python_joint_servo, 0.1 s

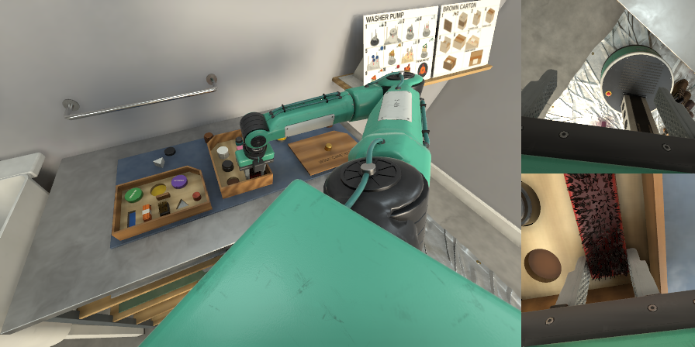R joints 63 82 -79 134 69 -81 84, 393 -386 41, 11 -7 -99, -50 -87 0, 41. L joints 101 62 -69 116 110 -115 60, 447 306 345, 0 0 -100, 0 -100 0, 110. Torso joints 574. Base. Head -50 50. Camera 90 -69 566, 42 -48 -77, -76 -64 -1
right.servo_j([1.098, 1.427, -1.375, 2.336, 1.202, -1.418, 1.463])
right.gripper.move(0.041)
left.servo_j([1.766, 1.077, -1.203, 2.022, 1.922, -2.002, 1.042])
left.gripper.move(0.110)
torso.move(0.574)
base.move(0.000, 0.000, 0.000)
head.move(-0.870, 0.875)

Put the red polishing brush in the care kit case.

right.servo_j([1.094, 1.435, -1.376, 2.339, 1.197, -1.402, 1.462])
right.gripper.move(0.056)
